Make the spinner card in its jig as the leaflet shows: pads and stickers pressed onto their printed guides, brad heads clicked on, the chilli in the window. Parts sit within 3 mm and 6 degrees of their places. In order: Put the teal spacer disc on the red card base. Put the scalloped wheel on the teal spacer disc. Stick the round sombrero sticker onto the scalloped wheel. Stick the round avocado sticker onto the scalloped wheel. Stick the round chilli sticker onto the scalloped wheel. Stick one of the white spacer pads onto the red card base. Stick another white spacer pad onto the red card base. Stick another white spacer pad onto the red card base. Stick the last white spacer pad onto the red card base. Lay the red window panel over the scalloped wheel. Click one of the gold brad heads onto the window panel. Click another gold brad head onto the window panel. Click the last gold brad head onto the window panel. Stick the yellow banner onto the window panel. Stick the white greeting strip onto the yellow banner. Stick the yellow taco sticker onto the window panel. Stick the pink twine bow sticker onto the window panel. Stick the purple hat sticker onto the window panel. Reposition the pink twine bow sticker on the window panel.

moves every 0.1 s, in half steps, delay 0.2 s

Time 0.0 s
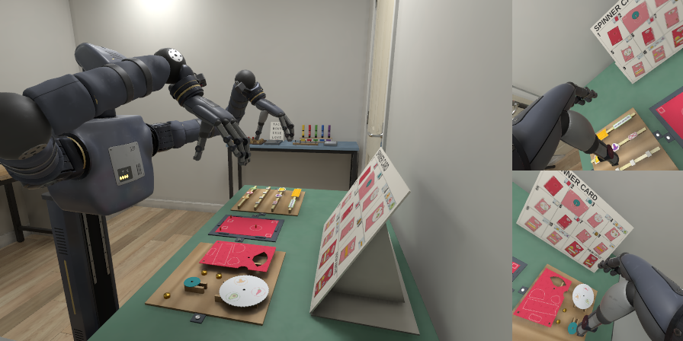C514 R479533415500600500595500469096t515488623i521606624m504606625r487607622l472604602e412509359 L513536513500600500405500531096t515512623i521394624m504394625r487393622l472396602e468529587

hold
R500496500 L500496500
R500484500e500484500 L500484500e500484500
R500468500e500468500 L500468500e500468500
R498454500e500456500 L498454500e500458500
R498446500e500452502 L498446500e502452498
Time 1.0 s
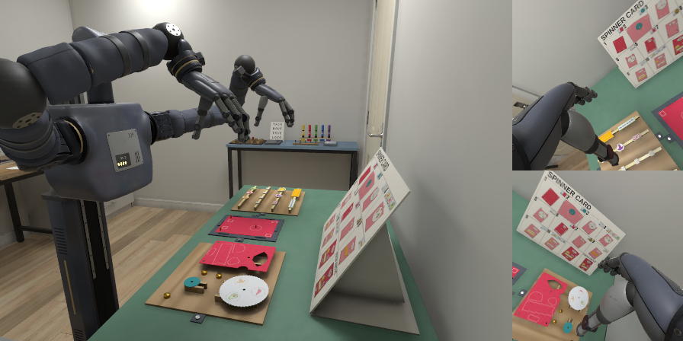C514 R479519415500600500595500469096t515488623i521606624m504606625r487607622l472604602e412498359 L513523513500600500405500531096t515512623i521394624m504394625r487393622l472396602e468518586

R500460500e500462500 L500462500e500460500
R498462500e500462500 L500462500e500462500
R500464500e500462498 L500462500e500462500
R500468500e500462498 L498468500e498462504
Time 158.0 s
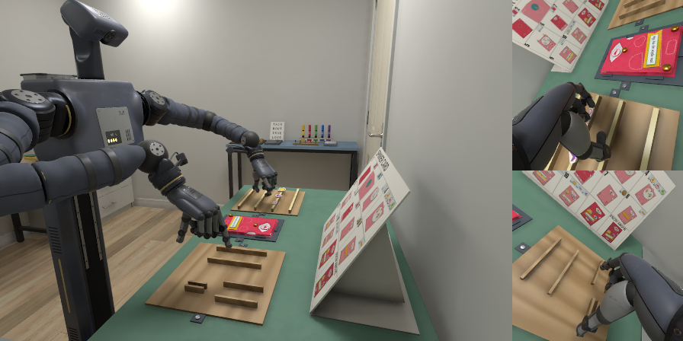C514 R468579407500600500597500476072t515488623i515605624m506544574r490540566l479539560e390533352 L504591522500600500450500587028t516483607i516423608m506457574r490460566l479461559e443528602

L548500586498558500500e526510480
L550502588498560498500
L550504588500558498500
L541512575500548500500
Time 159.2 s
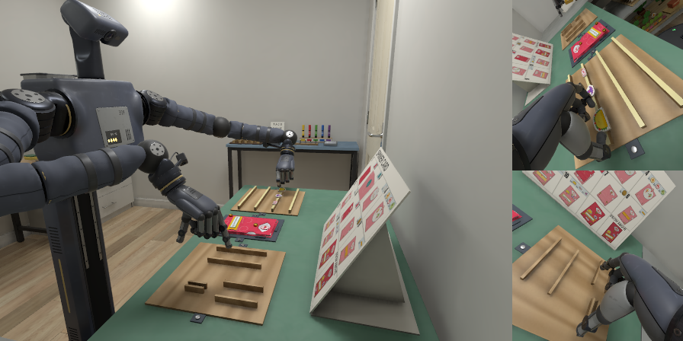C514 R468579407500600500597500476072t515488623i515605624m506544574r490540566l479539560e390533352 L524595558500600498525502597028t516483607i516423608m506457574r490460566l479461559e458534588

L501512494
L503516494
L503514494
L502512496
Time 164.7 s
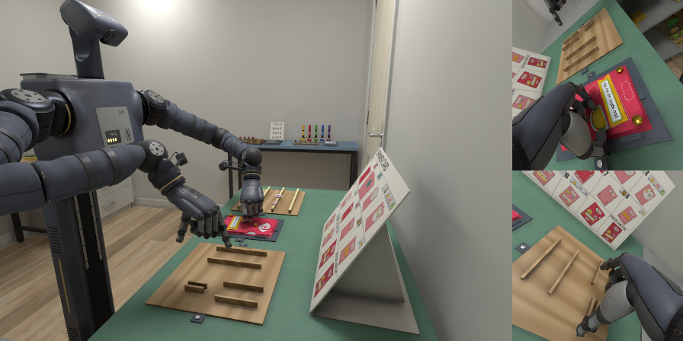C514 R468579407500600500597500476072t515488623i515605624m506544574r490540566l479539560e390533352 L490601484500600499504501600024t517480607i517427607m506456566r490458558l479459553e459545579

hold
Lt500501500m500500504r500500502l500501502
L500498500m500500506
L500488500m500500506
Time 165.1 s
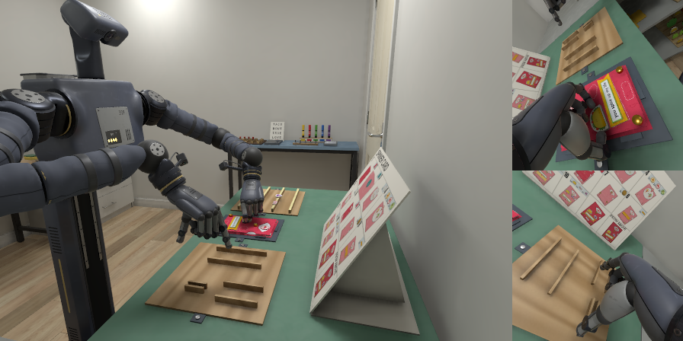C514 R468579407500600500597500476072t515488623i515605624m506544574r490540566l479539560e390533352 L490601484500600500504500600027t516483607i517425607m506456566r490458558l479459553e459545579

L502474504t501497500i500502501m500500505r500502506l501501505
L512458517500504500500i500502500m500500502
L525452534500506500500m500500502
L546466564500510500500i500502500m500500501r500500501l500500501
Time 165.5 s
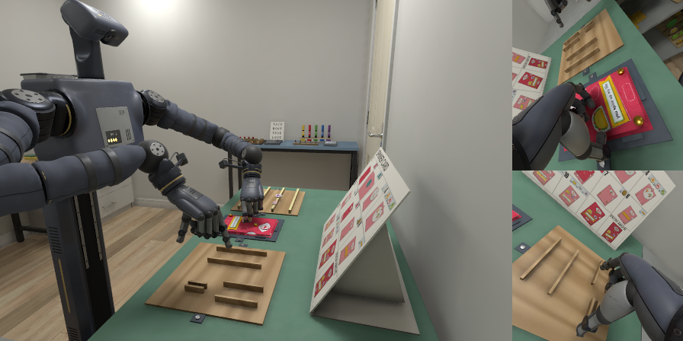C514 R468579407500600500597500476072t515488623i515605624m506544574r490540566l479539560e390533352 L490599484500600500504500600027t516483607i517424607m506456573r490459561l478460556e460544579

L564484591500516502500t500496499i500504499m500500498r500499498l500500498
L573496602498518502500t500500499i500501500m500500499r500499500l500499500
L571502600498516500500m500500501r500500501l500500501
L560510585500514500500t500502500i500498501m500500502
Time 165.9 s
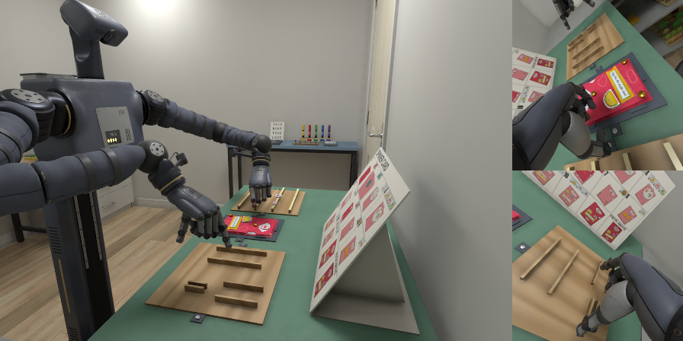C514 R468579407500600500597500476072t515488623i515605624m506544574r490540566l479539560e390533352 L497592494500600500510500600024t517480607i517426607m506456574r490460566l479461559e459539584

L548514568500512500500m500500501e508494495
L532516545500510500500
L521514528
L509508511
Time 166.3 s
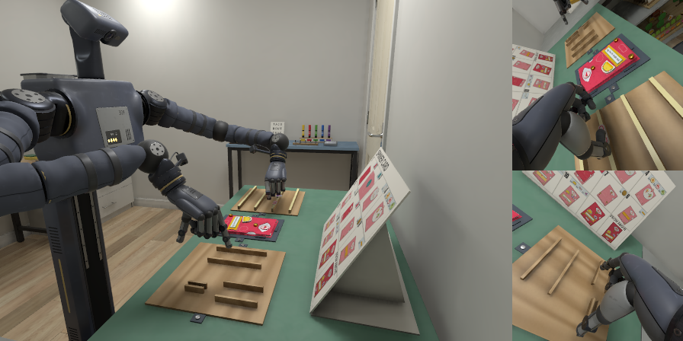C514 R468579407500600500597500476072t515488623i515605624m506544574r490540566l479539560e390533352 L512593515499600498522502598024t517480606i517427608m506456575r490460566l478461560e459538585

hold
hold
L500506496
L501512494
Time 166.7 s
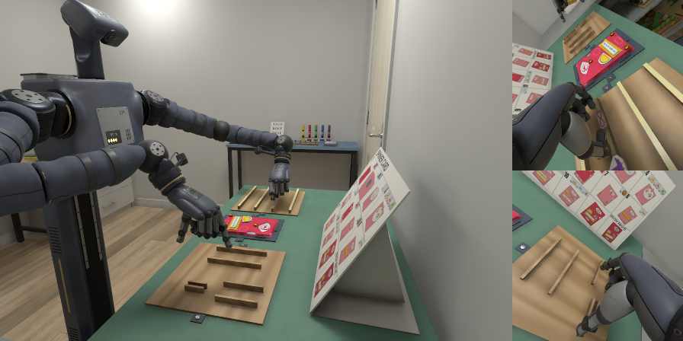C514 R468579407500600500597500476072t515488623i515605624m506544574r490540566l479539560e390533352 L515595519499600498524502597024t517480606i517426608m506456574r490460566l478461560e459538584

L501514492500502500500
L501514492
L501512494
L500510496t500497500i500504500
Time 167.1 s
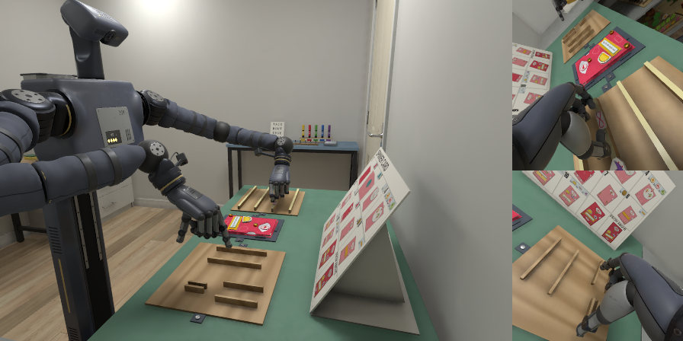C514 R468579407500600500597500476072t515488623i515605624m506544574r490540566l479539560e390533352 L515597518499600498525502597024t517480606i517426608m506456574r490460566l478461560e460539583

L500508498t500496500i500505500
L500506500
Lt500499500i500501500
Lt500499500i500502499m500500499r500500499l501500499
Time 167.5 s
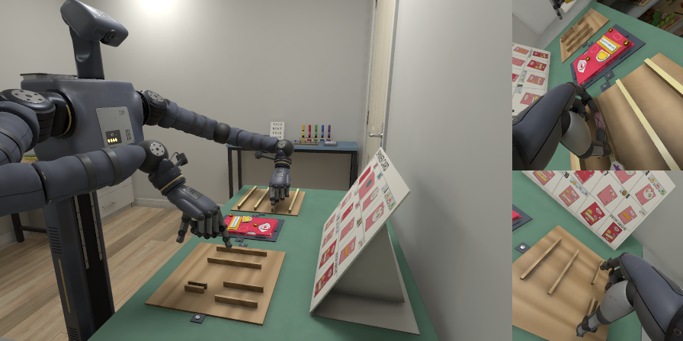C514 R468579407500600500597500476072t515488623i515605624m506544574r490540566l479539560e390533352 L515599517499600498525502597022t517479606i517428608m506456574r490460566l478461560e460540582

Lt500496499i501504498m500500497r500500497l501500497
hold
Lt501494499i501506499m500500497r500500497l501500497
Lm500500497r500500497l501500497
Li501506498m500500497r500500497
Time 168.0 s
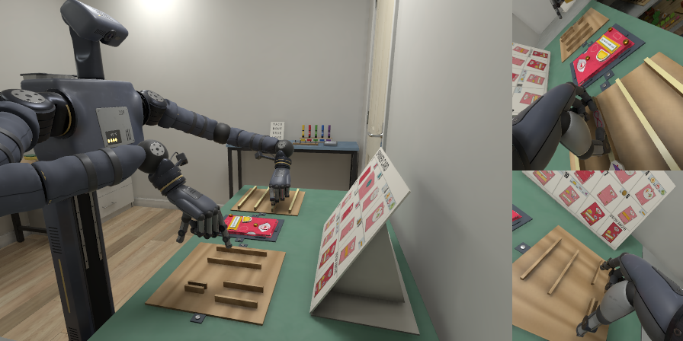C514 R468579407500600500597500476072t515488623i515605624m506544574r490540566l479539560e390533352 L515600517499600498525502597018t517477606i517431607m506456572r490460564l479461558e460540582

Lt500495498m500500497r500500497l500500498
Li501505498m500500497r500500497l500500498
Lt500496498i500504498m500500497l500499498
L498498500m500500497r500499498
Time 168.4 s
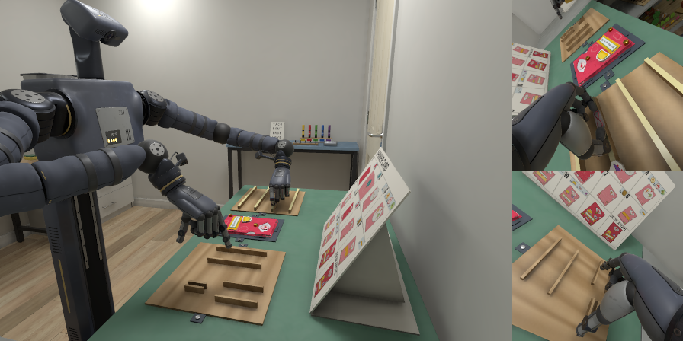C514 R468579407500600500597500476072t515488623i515605624m506544574r490540566l479539560e390533352 L515599517500600498525502597018t517477607i517431608m506456569r490460560l479461555e460540582

L498486500l500499499
L496474496i501505498m500499498l500499499
L482464484t500496499i501506498r499499499
L463462467l500499499
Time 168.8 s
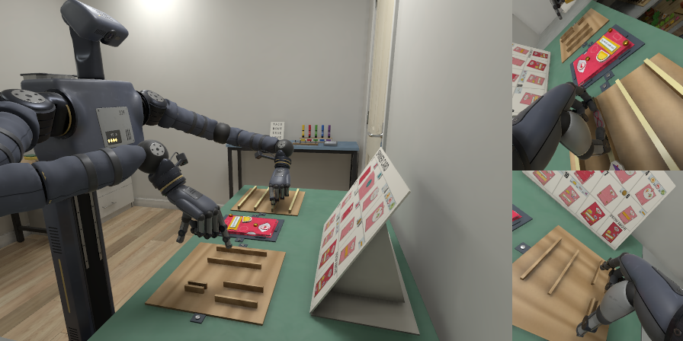C514 R468579407500600500597500476072t515488623i515605624m506544574r490540566l479539560e390533352 L515599517499600498525502597018t517476606i517431608m506456565r491460558l479460553e460540582

L437474445m500499499
L417488427502500500500r500499499l500499499
L404498416e496500504
L400500413
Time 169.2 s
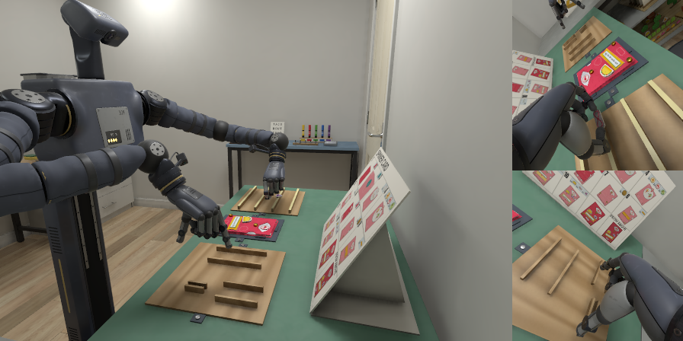C514 R468579407500600500597500476072t515488623i515605624m506544574r490540566l479539560e390533352 L508592510500600498525502597019t517477607i517431608m506455564r490459557l478459552e458538585

L402504416500500500500t500496498i501505498r500499500
L408508420m500501500
L424518435i501504499m500501501l500500501
L441526449t500497499
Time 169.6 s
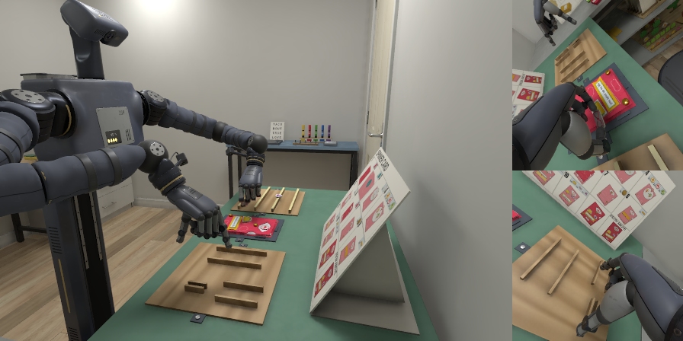C514 R468579407500600500597500476072t515488623i515605624m506544574r490540566l479539560e390533352 L487592492500600500525500597019t517477607i517431608m506455563r490458556l478458551e459540584

L463526467
L476520480
Lt500496499i500505499l501501500
L498502498t500497499m500500501r500500501
